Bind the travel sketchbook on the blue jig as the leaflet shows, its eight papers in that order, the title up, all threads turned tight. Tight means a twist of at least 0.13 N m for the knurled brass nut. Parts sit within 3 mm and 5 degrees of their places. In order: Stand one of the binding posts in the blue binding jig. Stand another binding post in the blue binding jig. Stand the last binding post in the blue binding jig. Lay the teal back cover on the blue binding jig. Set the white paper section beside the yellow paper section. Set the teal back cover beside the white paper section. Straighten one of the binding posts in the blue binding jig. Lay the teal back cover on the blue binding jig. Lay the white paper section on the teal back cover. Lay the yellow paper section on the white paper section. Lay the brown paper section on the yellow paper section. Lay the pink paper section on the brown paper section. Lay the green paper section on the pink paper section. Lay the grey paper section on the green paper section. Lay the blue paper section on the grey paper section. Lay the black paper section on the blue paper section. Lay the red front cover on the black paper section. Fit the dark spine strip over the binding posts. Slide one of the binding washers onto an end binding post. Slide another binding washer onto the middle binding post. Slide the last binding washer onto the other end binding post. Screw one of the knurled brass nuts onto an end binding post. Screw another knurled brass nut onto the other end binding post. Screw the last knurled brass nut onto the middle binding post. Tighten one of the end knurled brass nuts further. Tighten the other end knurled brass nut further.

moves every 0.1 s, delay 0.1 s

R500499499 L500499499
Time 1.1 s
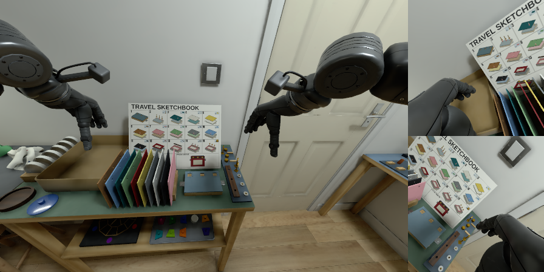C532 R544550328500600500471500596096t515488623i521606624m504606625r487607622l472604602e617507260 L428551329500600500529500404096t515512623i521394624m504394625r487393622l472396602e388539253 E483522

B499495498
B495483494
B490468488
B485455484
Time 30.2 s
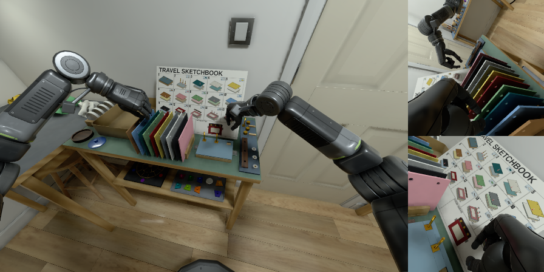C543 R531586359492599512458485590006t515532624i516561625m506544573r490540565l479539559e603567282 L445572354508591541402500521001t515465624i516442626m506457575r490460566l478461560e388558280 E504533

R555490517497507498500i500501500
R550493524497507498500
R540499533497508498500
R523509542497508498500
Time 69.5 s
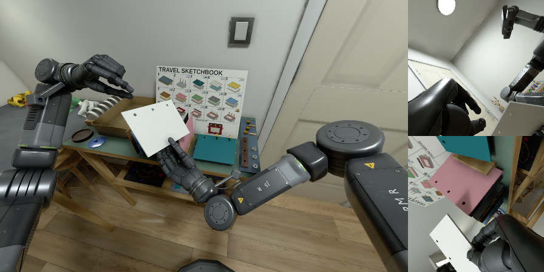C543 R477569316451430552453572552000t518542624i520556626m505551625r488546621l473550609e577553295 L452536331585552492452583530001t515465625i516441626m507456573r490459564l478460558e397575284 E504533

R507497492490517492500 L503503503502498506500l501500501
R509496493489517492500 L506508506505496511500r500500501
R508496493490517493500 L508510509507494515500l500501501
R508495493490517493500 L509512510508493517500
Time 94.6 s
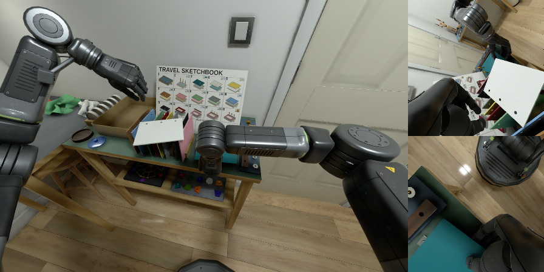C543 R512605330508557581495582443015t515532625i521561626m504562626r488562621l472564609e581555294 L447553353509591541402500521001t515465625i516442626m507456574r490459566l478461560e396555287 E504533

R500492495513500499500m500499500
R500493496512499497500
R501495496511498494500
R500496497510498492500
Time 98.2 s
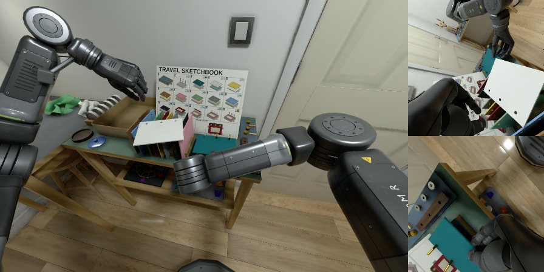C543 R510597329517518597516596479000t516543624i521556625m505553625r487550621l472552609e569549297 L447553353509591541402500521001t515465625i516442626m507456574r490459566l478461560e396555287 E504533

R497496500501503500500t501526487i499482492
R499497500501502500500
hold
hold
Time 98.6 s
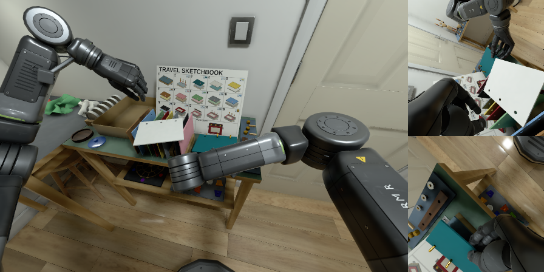C543 R509596329521517596516597479000t516542624i526554625m505553625r487551621l472552609e566549297 L447553353509591541402500521001t515465625i516442626m507456574r490459566l478461560e396555287 E504533

hold
hold
R501498499501500503500
R501497499503500505500
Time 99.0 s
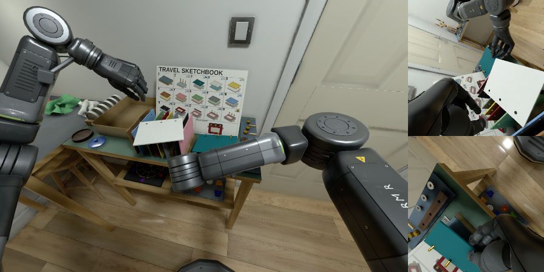C543 R509596329521517596516597480000t516541624i526554625m505553625r487551622l472552609e566549297 L447553353509591541402500521001t515465625i516442626m507456574r490459566l478461560e396555287 E504533

R501496498503500506500m500494497r501495498
R501496498503500505500
R500495498503500505500
R500494499
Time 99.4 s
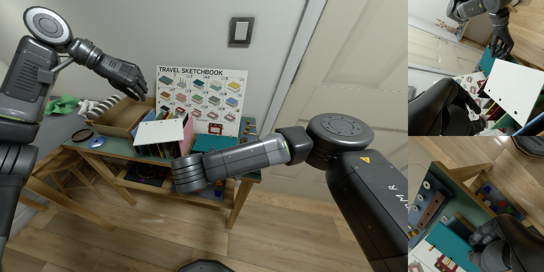C543 R509595329519515597509598483000t516541624i526554625m504553625r487552622l472552609e568550297 L447552353509591541402500521001t515465625i516442626m507456574r490459566l478461560e396555287 E504533

R500493499502499502500i494484492r501494497
R501491499
R501490499
R501489499
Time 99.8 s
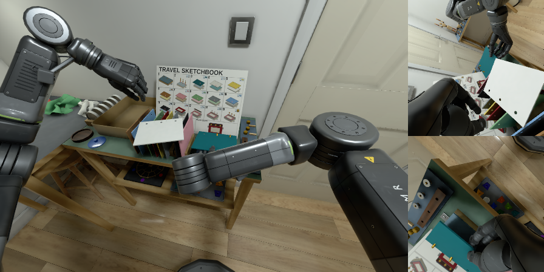C543 R509592329518513597506599485000t516541624i525554625m504553624r487551621l472552609e569549297 L447553353509591541402500521001t515465625i516442626m507456574r490459566l478461560e396555287 E504533

R501489499
R501487499
R501485499
R501484499i495483492r502494497
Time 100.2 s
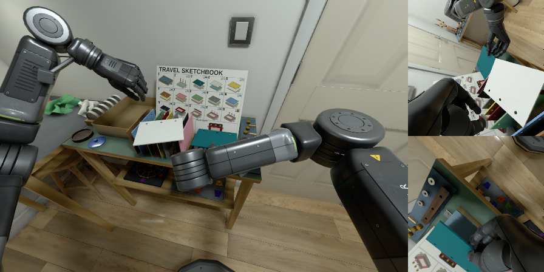C543 R509588329518513597506599485000t516541624i525554625m504553624r487551621l472552609e570547297 L447553353509591541402500521001t515465625i516442626m507456574r490459566l478461560e396555287 E504533

R501488499
hold
Ri494482491r500495497
hold
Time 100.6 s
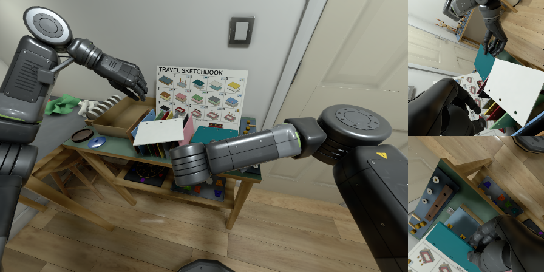C543 R509584329518514597506599485000t516541624i526553625m504553624r488551621l472552609e570545296 L447553353509591541402500521001t515465625i516442626m507456574r490459566l478461560e396555287 E504533

hold
R499484492501499500500i497482492r501496498e498476497
R495469484502497501500e496457494
R488459472504493501500i499483492r501497499e489445490
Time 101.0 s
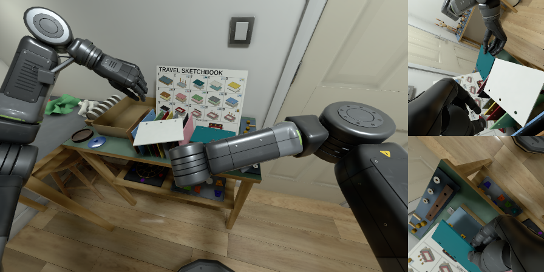C543 R509582328517513598506599486000t515542624i518555625m504553624r488549620l472552609e570543296 L447553353509591541402500521001t515465625i516442626m507456574r490459566l478461560e396555287 E504533

R479465465504490501500t503527487i503485493r500499500e484450489
R465475473504489501500e473464492
R453486487504488501500e464485496
R445495500503488500500i501483492l500499500e460505502
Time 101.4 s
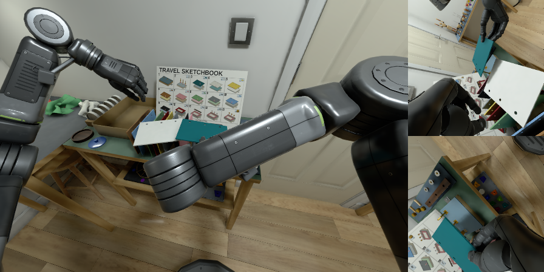C543 R498570318505508600506599492000t515542624i519555625m504553624r488549620l472552609e564524293 L447553354509591541402500521001t515465625i516442626m507456574r490459566l478461560e396555288 E504533

R443498506503488500500
R444500508502489500500
R446499508503489500500t500527487i496482492r501496498e465514500
R455500505502491500500e471519501
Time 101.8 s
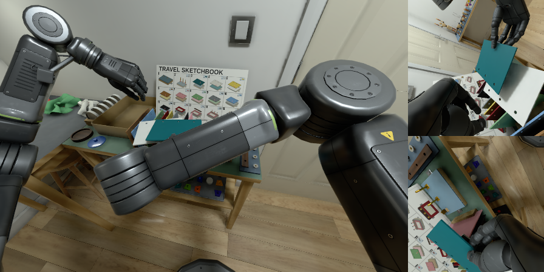C544 R476569320490505599507600496000t517541624i524554625m504553624r488551621l472552609e549525292 L447552353509591541402500521001t515465625i516442626m507456574r490459566l478461560e396555287 E504533

R467500504502493500500e479518501
R482501502e487510500
R494499501
hold
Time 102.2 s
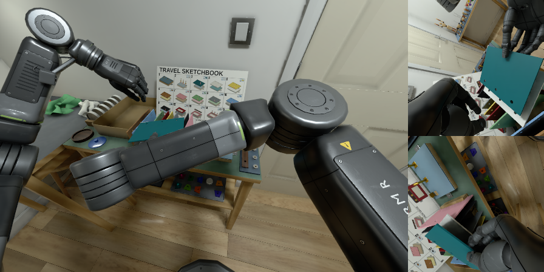C543 R464570322483503598508600498000t517540625i526552624m504552624r488551621l472551609e540531293 L447553354509591541402500521001t515465625i516442626m507456574r490459566l478461560e397555288 E504533

Rt500530486i493484492
hold
hold
hold
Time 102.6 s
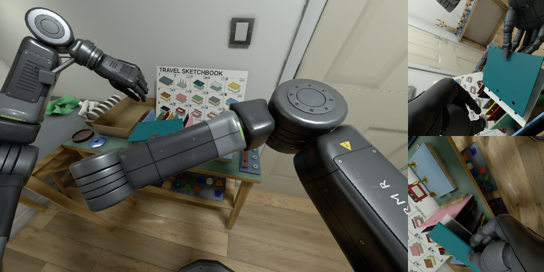C543 R464570322482503598508600498000t516540625i523553625m504552624r488550621l472551609e540531293 L447553354509591541402500521001t515465625i516442626m507456574r490459566l478461560e396555288 E504533

Ri497484492
hold
hold
Ri496483492
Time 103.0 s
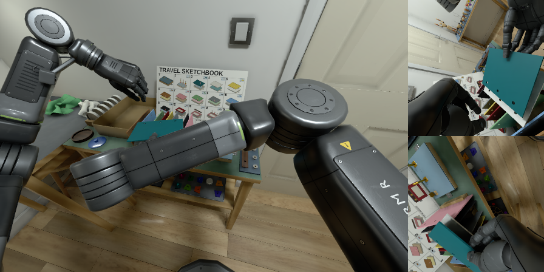C543 R464570322482503598508600498000t516540625i524553625m504552624r488550621l472551609e540531293 L447553354509591541402500521001t515465625i516442626m507456574r490459566l478461560e396555288 E504533

hold
hold
Ri501485493r500498499
hold
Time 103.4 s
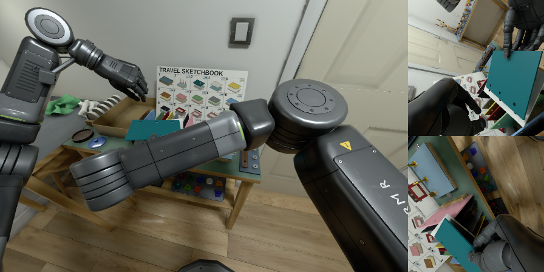C543 R464570322482503598508600498000t514541624i517555625m504552624r488548620l472551609e540531293 L447553354509591541402500521001t515465625i516442626m507456574r490459566l478461560e396555288 E504533

hold
hold
Rt501524489i502485494m500495498r500499500
Rt501523490m500496498
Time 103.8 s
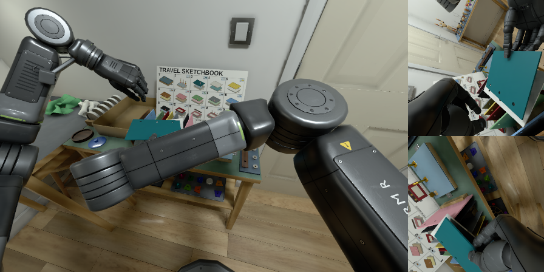C543 R464570322482503598508600498000t515542624i518555625m504553624r488548620l472551609e540531293 L447553354509591541402500521001t515465625i516442626m507456574r490459566l478461560e396555288 E504533

Rt500521490i502486494
Rt500520491
hold
Rt500520492i500487495
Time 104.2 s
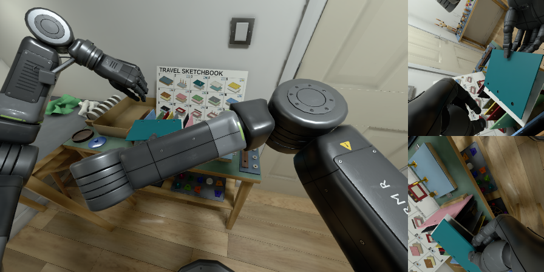C543 R464570322482503598508600498000t515541624i520555625m504553624r488550621l472551609e540531293 L447553354509591541402500521001t515465625i516442626m507456574r490459566l478461560e396555288 E504533

Rm501497499
Rt500519492
hold
hold
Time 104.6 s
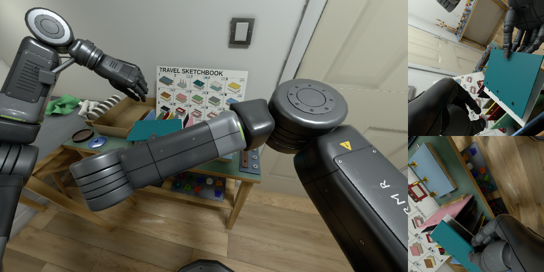C543 R464570322482503598508600498000t515541624i521554625m505553625r488550621l472551609e540531293 L447553354509591541402500521001t515465625i516442626m507456574r490459566l478461560e396555288 E504533

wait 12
R502504499504500498500e498509502
R502510499507500496500e495517503
R502515499507500495500e492522503
R501513499t500515494i499491496m500498498r501498499e494518502
